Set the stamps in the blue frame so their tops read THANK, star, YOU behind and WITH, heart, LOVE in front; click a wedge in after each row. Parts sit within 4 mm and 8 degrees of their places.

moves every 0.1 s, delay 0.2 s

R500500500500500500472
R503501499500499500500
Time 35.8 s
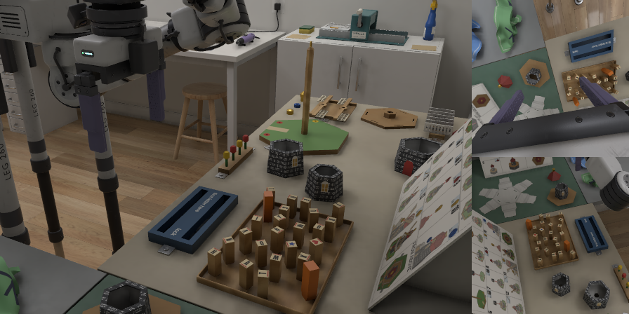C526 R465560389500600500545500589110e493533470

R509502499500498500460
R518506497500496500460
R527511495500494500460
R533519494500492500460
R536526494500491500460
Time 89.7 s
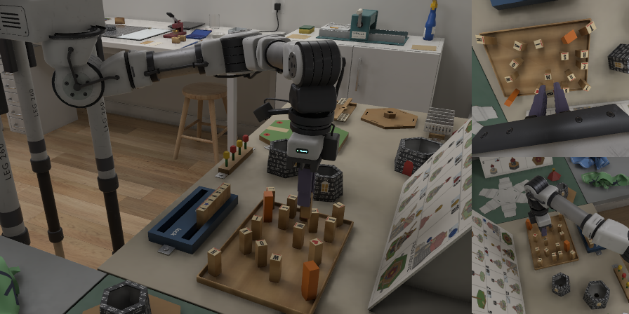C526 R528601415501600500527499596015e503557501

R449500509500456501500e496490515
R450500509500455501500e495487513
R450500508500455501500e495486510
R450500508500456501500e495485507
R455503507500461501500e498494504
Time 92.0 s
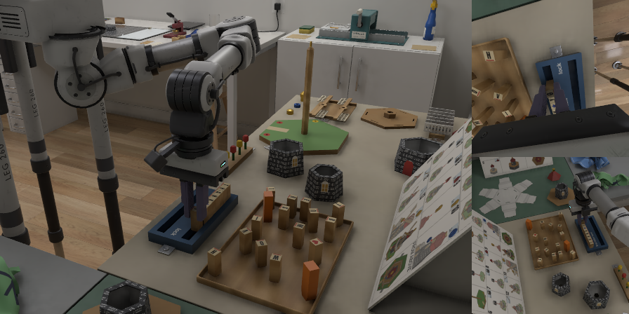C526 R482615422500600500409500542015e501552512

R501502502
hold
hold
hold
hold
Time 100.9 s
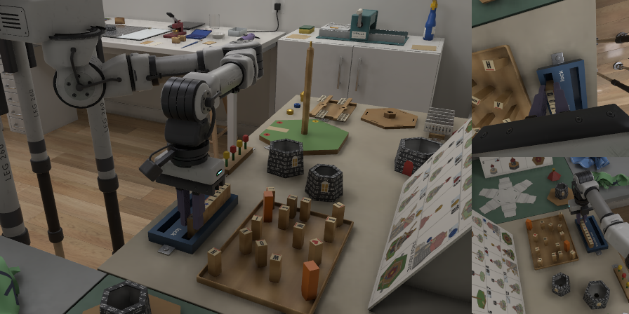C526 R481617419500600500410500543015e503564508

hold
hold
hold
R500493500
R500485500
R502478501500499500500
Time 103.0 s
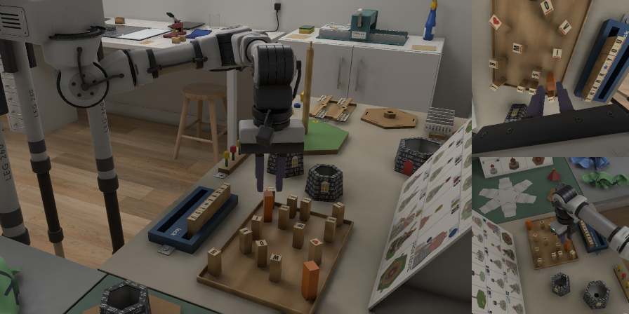C526 R516607434501600501400501496024e498559523

R499503500
R498507500
R499511500500499501500
R499512499
R500511499
R500509500500500500476
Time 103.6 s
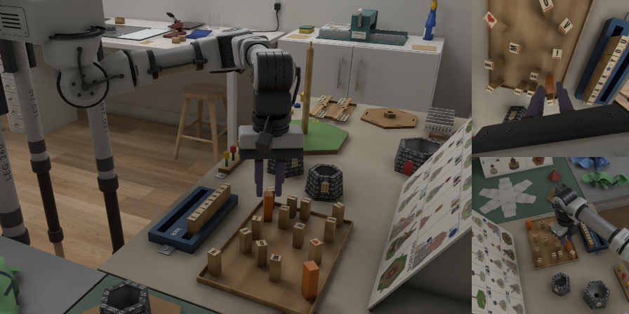C526 R516610434500600501400500495024e499560523

hold
hold
hold
hold
hold
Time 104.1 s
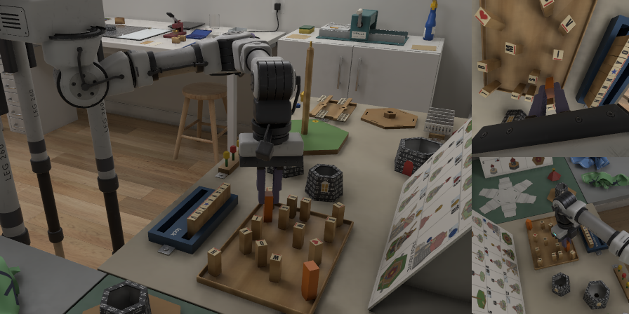C526 R516613434500600501400500495015e499562523

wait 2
R494493497500503500500
R486485493500505500500e501495496
R474476487500509500500e503492488
R464470482500513500500
R456472477500517500500
R452478476500518500500
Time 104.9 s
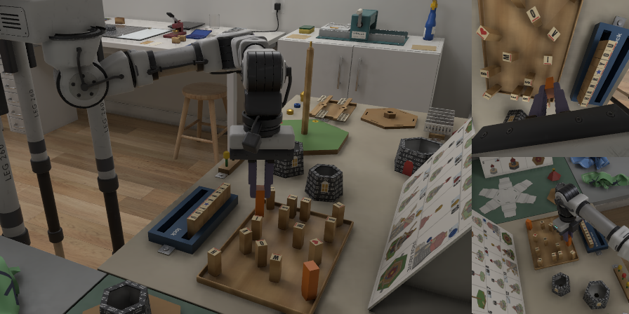C526 R510607431500600501400500503015e499560521

R452487475500518501500
R455494477500517501500
R465500482500513501500
R476506488500509501500
R487515493
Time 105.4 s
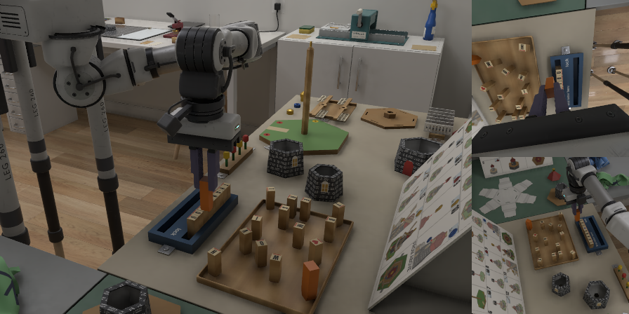C526 R485597418500600501406500535015e502553506

R495522497499501500500
R499522499
R500517500
R501510500
hold
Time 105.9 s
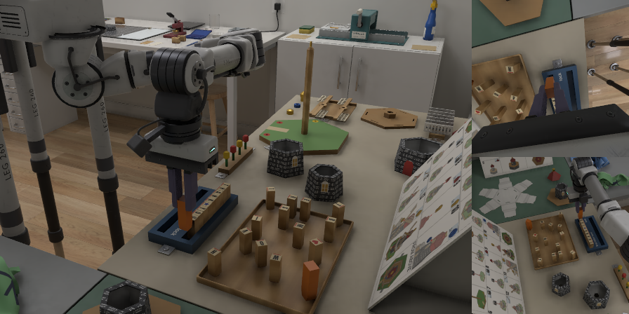C526 R478605414500600500409500542015e503557502

hold
hold
R502501500503501506500
R504502501505501512500
R504504501505500510500
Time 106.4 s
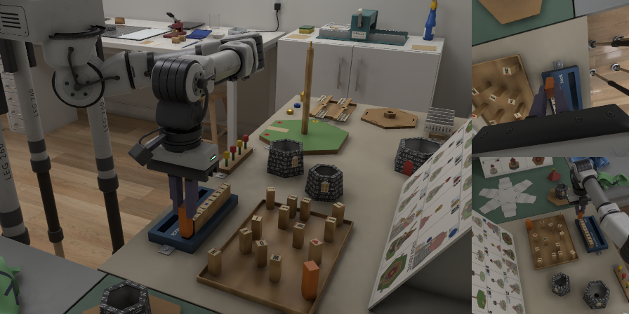C526 R479608414499600501409499542015e503558502

R502504500
R502503499501500501500
R504502499500500500500
R501503501498500496500
R498504502496500491500
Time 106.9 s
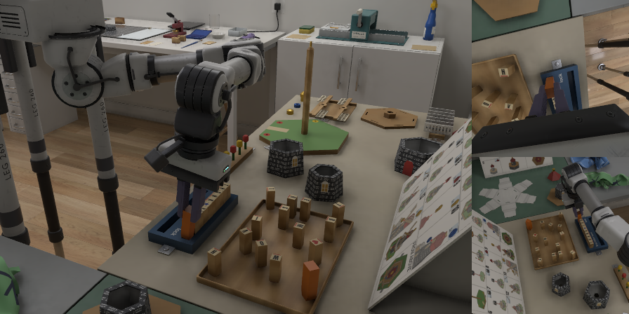C526 R480610414487599506410486542015e504561500

R497505502495500490500
R497505502496500493500
R499504501498500496500
hold
R500500500
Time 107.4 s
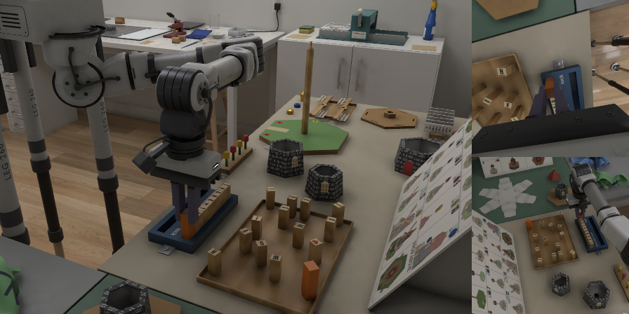C526 R479612415499600500410499543015e503560503

hold
R500501500
R500505500
R500509500
R500510500
R500513500
R500513500
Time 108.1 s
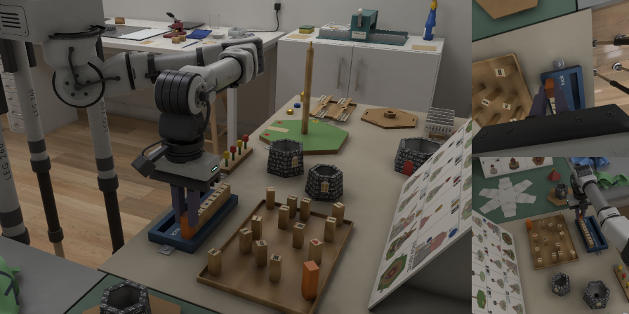C526 R479613415500600500410500543015e503561503

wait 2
R500507500
R500502500
R500500500
R500499500
R500498500
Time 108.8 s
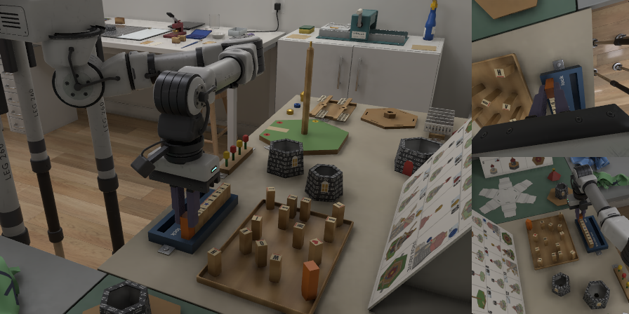C526 R479613415500600500410500543015e503560503

hold
hold
R500500500e500503499
R500502500500500500511e501506501
Re501504501
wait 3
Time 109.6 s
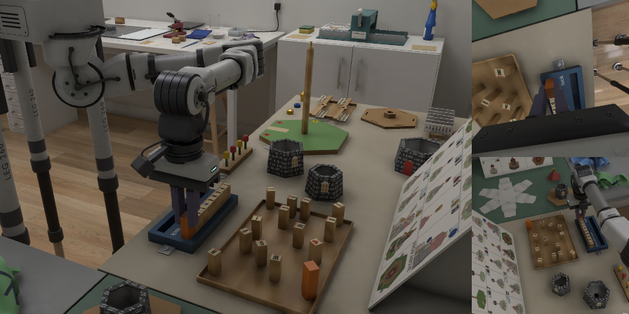C526 R479613416500600500410500543019e504562503

hold
R500493500
R500486500
R500483500
R502484499500502500500
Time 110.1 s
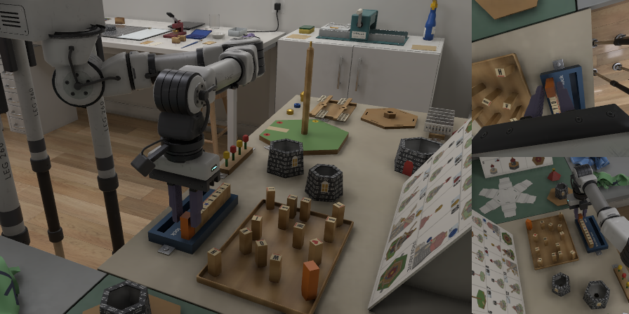C526 R479612415500600500410500543026e504561503

R509489494500510500500
R518494488500520500500
R530498480500534500500
R540500474500545500500
R544501472500551500500
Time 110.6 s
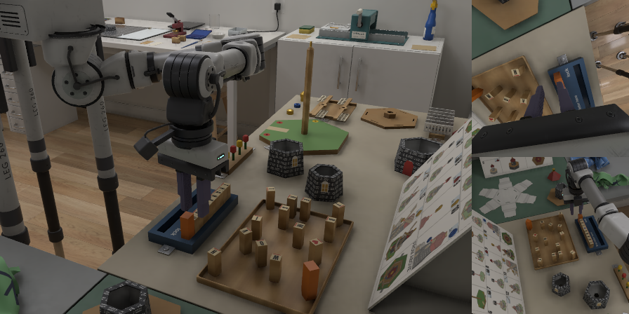C526 R485606412500600500421500561026e504559501

R545502471500552499500
R544505471500550499500
R540509474500546499500
R530512481500535499500
R519514488500522499500
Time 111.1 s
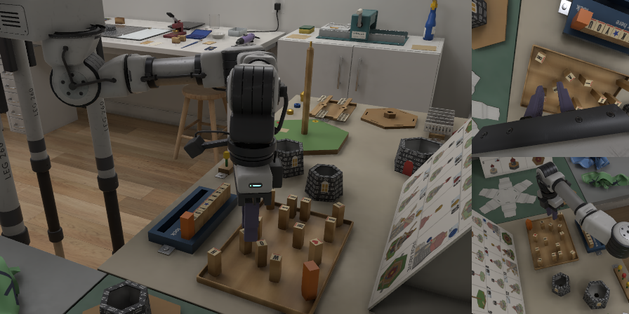C526 R508607397500600501501499600026e504562489

R510510494500511499500
R503504497
R500500499
hold
R500501500
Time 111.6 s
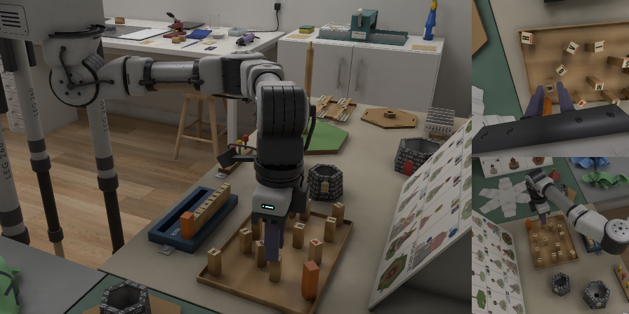C526 R515611393500600501530499595026e504564482

R500505500
R500509500
R500512500
R500513500500500500474
R500509500
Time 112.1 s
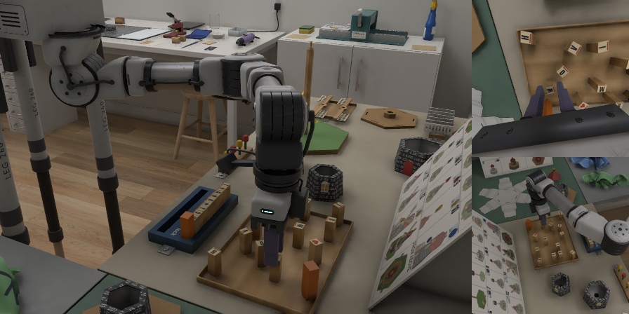C526 R515615393501600501529499596026e504566482

hold
hold
hold
hold
hold
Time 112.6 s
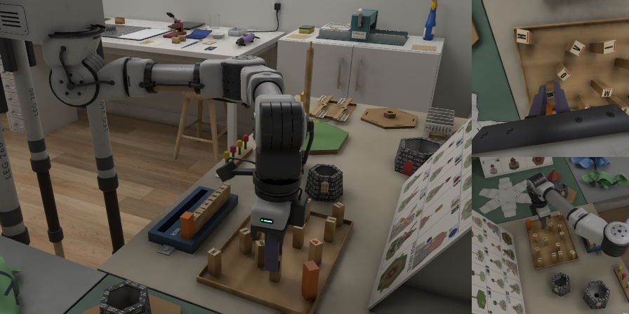C526 R515617393501600501529499596015e504567482

hold
R500493500e500502499
R500485500e499497499
R500476501500499500500e500489500
R498470504500497500500
R493470513500491500500e500480513
R488479524500485500500e499475526
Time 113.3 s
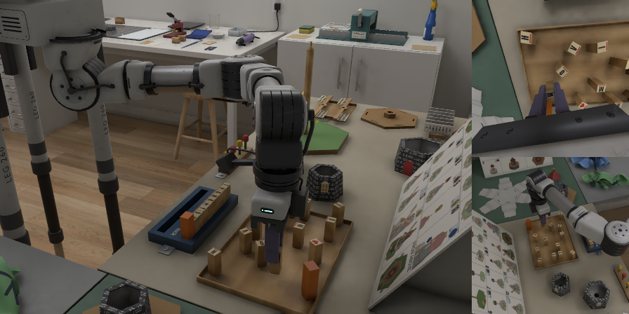C526 R515611393501600501529499596015e504565482

R483486535500478500500e499478537
R477492543500472501500
R475497546500468501500
R475499547500468501500
R475500548501468501500
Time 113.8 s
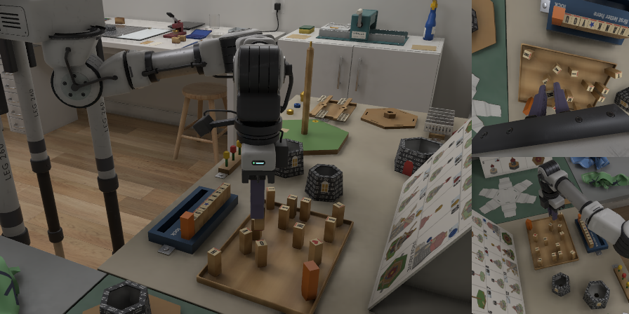C526 R506600409501600500490500600015e503555502

R474500548501468501500
R474501548500468501500
R475501548500468501500
R475503546500468501500
R477507543500471500500
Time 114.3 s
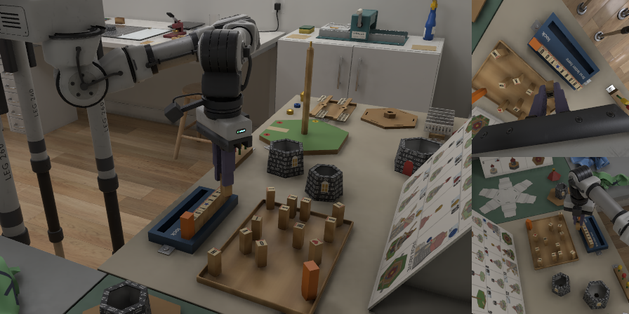C526 R494600432501600500441500581015e497552523

R482516534500477500500
R488522523500484501500
R493523512500491501500
R497518504
R500510501
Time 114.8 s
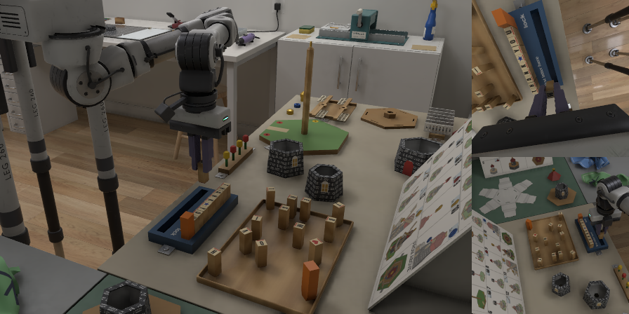C526 R483606452500600500411500545015e487552543

hold
R500500500
hold
hold
R500502501
R501504502
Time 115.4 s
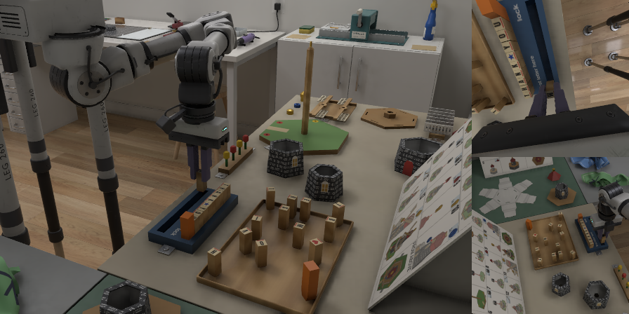C526 R482611453500600500410500543015e486554544

R501506501
R500507500
R500509500
R500509500
R500507501
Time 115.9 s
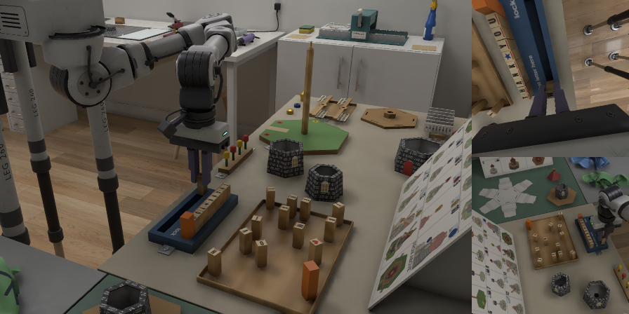C526 R483614454500600500410500543015e486555545

R501504502500500500511
hold
R501500501
hold
hold
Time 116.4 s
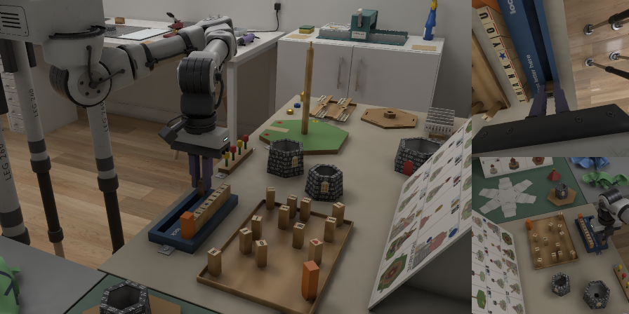C526 R483617454500600500410500543019e486557545

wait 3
R500493500
R500486500
R501482499500501500500
R503482496500505500500
R509487488500514500500
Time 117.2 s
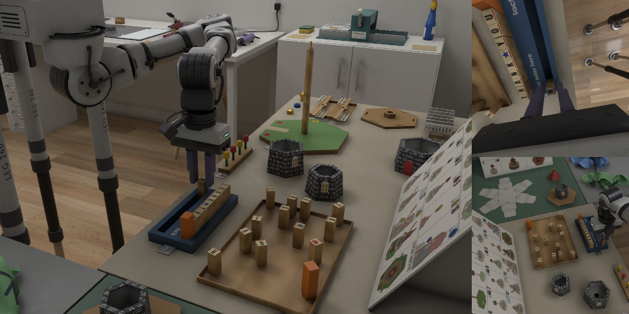C526 R483614454500600500410500543026e486555545

R516492480501525500500
R523497469501537500500
R528499461500546500500
R531500457500550500500
R532500458500551499500
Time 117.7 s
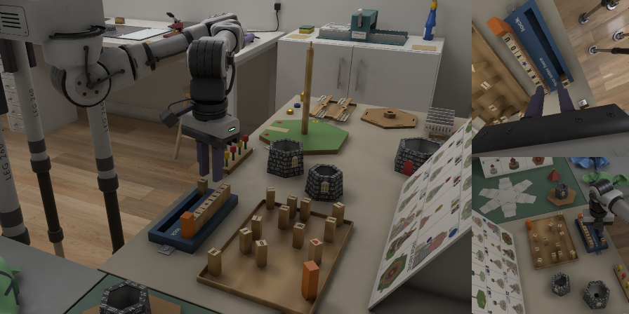C526 R490608446500600501431499572026e492555536

R530502460499548499500
R527503465500542499500
R519506474500531499500
R512509483499520499500
R506507493499509500500
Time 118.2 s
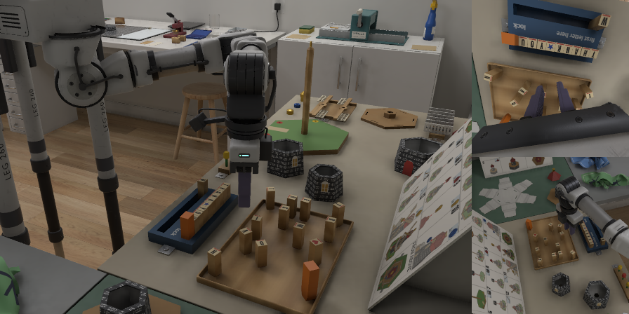C526 R506608424500600501512499599026e501560515

R502502498
R500500500500500499500
hold
R500501500500500500500
R500506500
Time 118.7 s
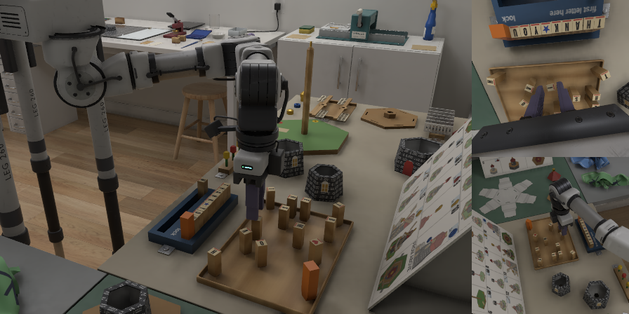C526 R509611420500600501530499596026e502562511

R500511500
R500514500
R500513500500500500474
R500508499
hold
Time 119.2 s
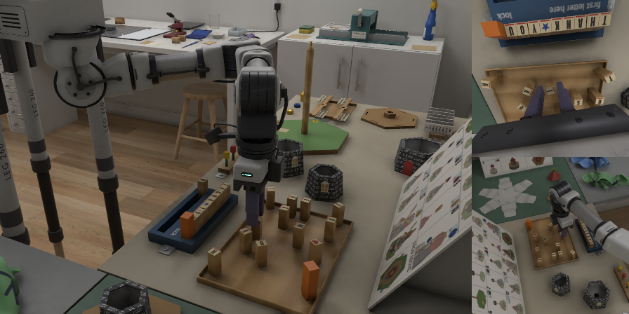C526 R509615420500600501530499595026e503563511

hold
hold
hold
hold
hold
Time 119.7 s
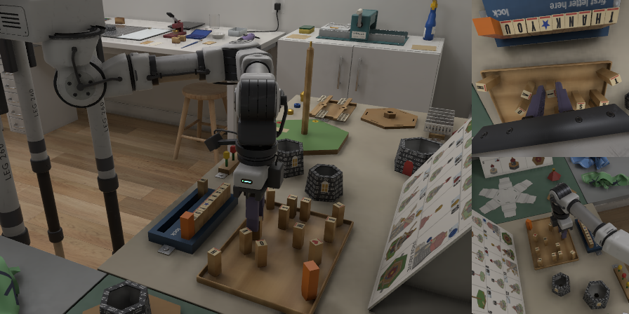C526 R509617420500600501530499595016e503565511

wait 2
R496493505500494500500
R490485511500485500500
R481475521500472500500
R473470530500460500500
R467472536500451500500
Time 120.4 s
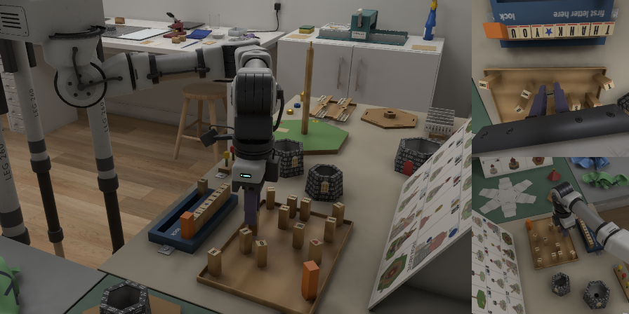C526 R507614422501600501520499598015e502563513

R464479539500447501500
R463489539500447501500
R465500537500450501500
R473512529500460501500
R481521520500472502500
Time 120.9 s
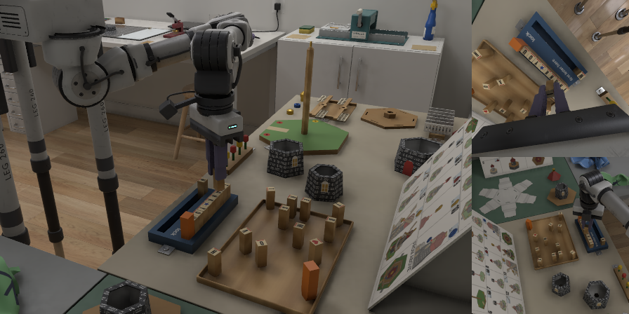C526 R490602440501600500437501578015e494551531

R490523510500485501500
R496518503
R499510500500499500500
hold
hold
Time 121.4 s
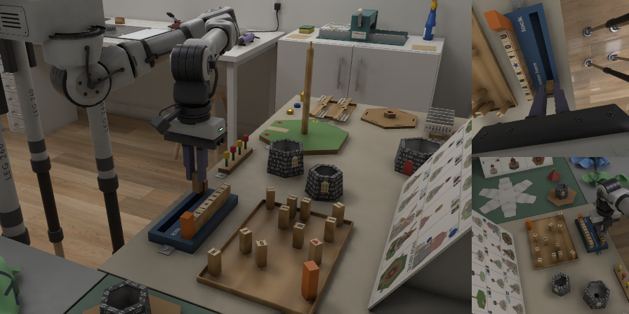C526 R481611449500600500410500543015e489551540

hold
R501502502
R502504503
R501506502e500506503
R500507500e502508500
R500509499e502506499
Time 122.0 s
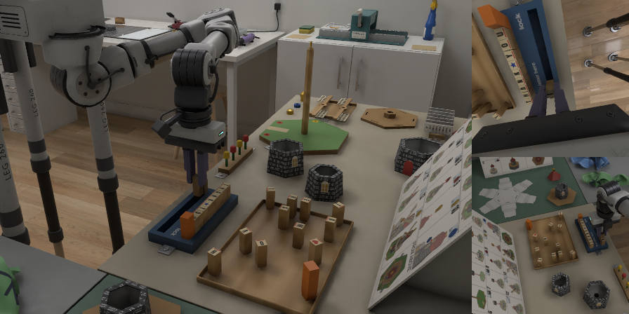C526 R481612450500600501410500543015e488552541

R500509500
R501507501
R501504502500500500511
R501502502
hold
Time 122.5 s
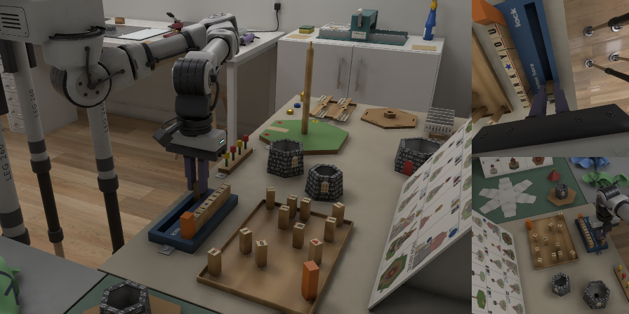C526 R481617450500600501410500543015e489555541

hold
hold
hold
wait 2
R500493500
R500485500
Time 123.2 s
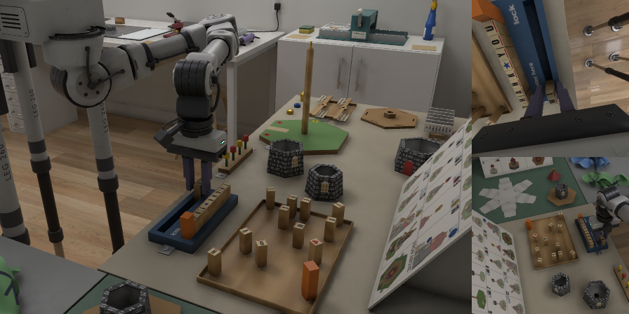C526 R481617451500600501410500543026e489555541

R501482500
R504482500500498500500
R513487498500495500500
R523493496500491500500
R533497494500487500500
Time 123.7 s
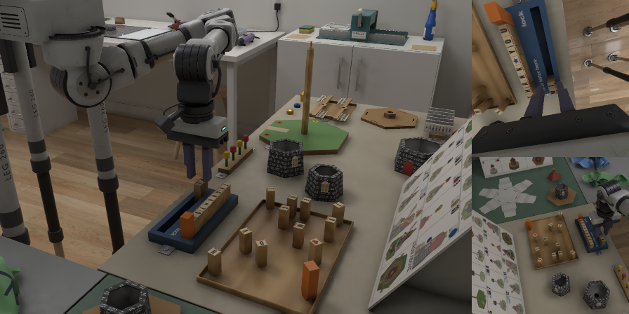C526 R483609451500600500409500541026e488552542

R540499492500484500500
R544500492500483500500
R545500492500483500500
R542501492500483499500
R537503493500485499500
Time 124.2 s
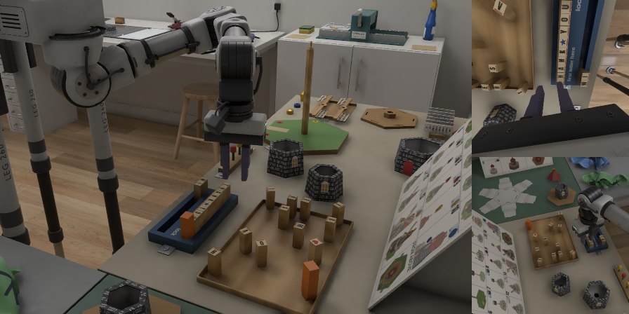C526 R503608447499600501401499515026e490550538

R527506495500489499500
R517508497500494500500
R508506498500497500500
hold
hold
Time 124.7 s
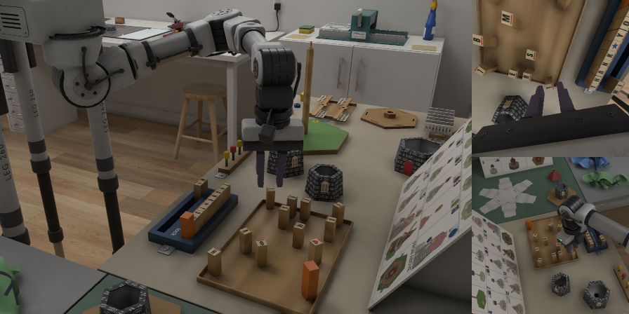C526 R518611445499600501400500495026e493551532

hold
R500506501
R500512501
R500514501
R499513500500500499474
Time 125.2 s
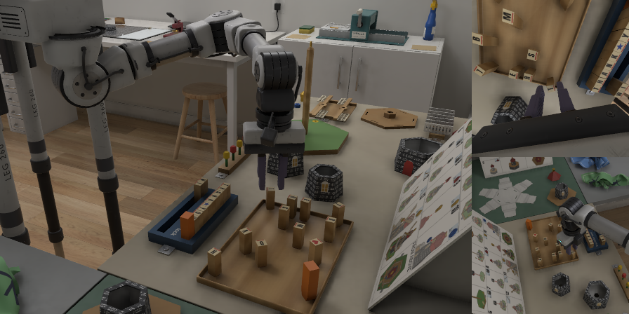C526 R518613445500600501400500494026e493552532

R499508500
hold
hold
R500500500
hold
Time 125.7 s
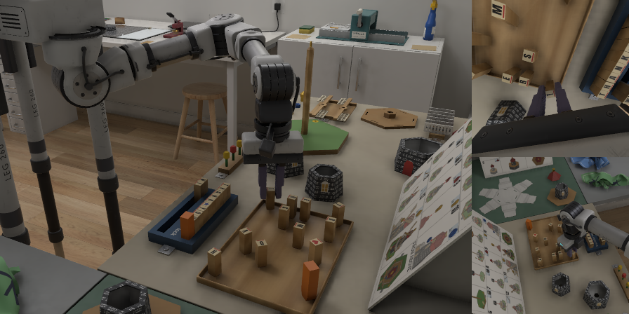C526 R518617445501600501400501494016e493554533

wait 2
R495493500500502500500
R487484501500505500500
R475475501500509500500
R465471501500513501500
R457473502500516501500
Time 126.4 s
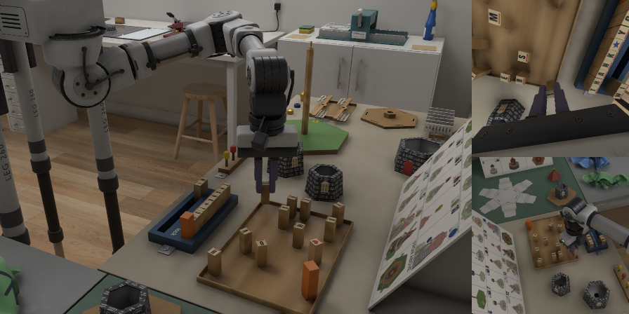C526 R514612445501600501400501499015e493552533

R454479502500517501500
R452487502500518500500
R453494502500518501500
R461500502500514501500e502505498
R471506501501511501500e504506498
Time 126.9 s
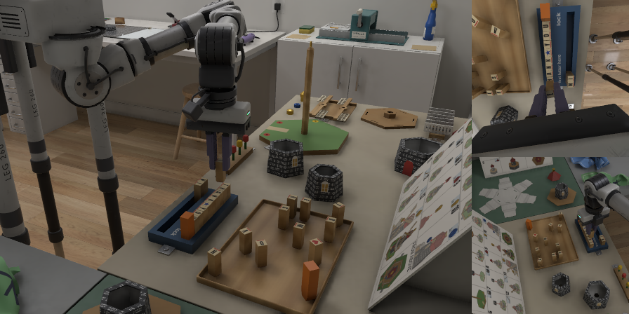C526 R490601446501600500404501529015e489546537

R482515500500507501500
R492522500
R497522500
R499517500
R500509499
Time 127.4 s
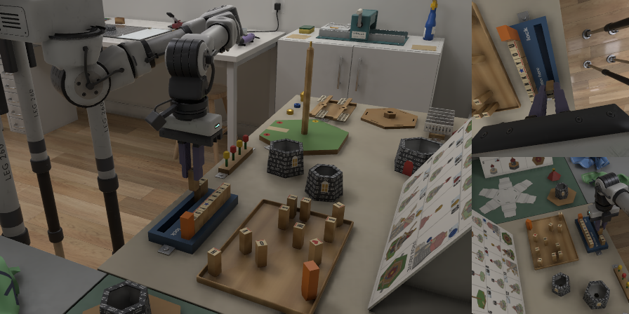C526 R479608446500600500409500542015e490549536

R500503500
hold
hold
R501501501
R502503501
R501506501
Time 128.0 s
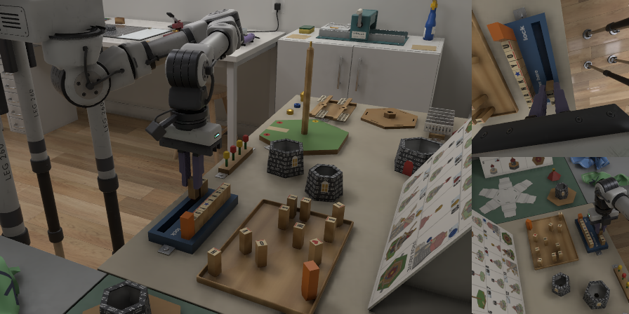C526 R479612446500600500409500542015e491551536

R500508500
R500509500
R500509500
R501507501
R501504502500501500511
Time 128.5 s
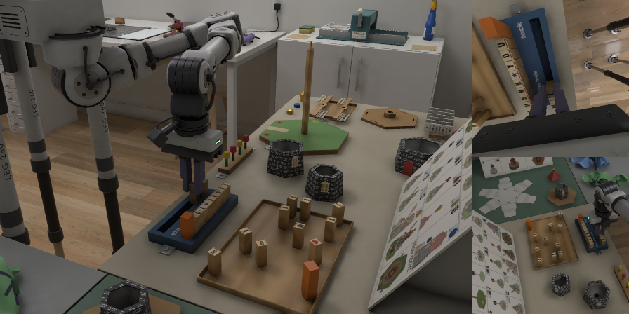C526 R479616446500600500409500542015e491553537

R501502502
hold
hold
hold
hold
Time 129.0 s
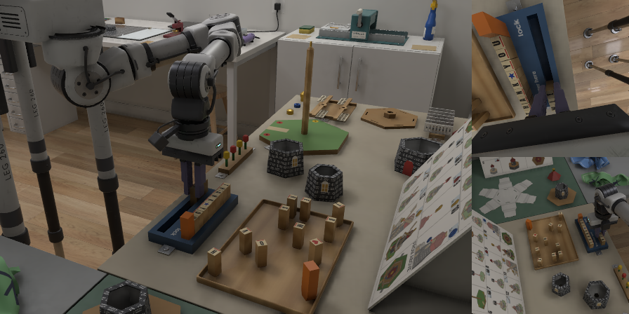C526 R480617447500600500410499543019e491554537

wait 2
R500492500
R500485500
R501479498500503500500
R502476493500508500500
R504481482500518500500
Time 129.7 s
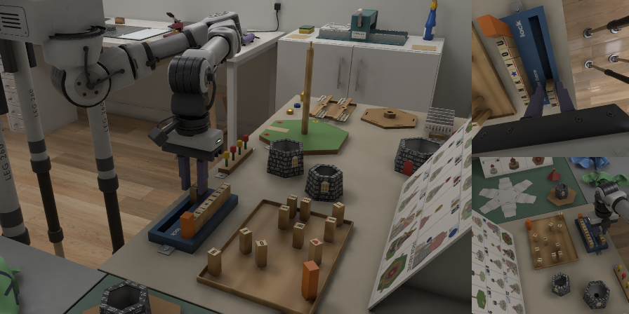C526 R480614447500600500410500543026e491553537

R506490471500529500500
R509496461501539500500
R510499455500546499500
R510500453500549499500
R510500453500549500500
